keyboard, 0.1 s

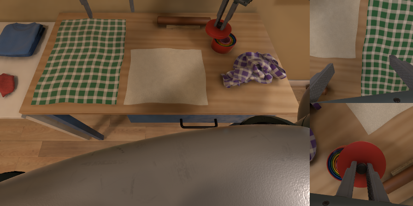R 290 445 577, 0 100 0, -71 0 70, 22. L -145 310 474, 0 100 0, -98 0 -22, 128. Base. Head -13 66. Camera 1392, 0 92 40, 100 0 0

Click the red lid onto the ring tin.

R> d10 f4 s4 x9
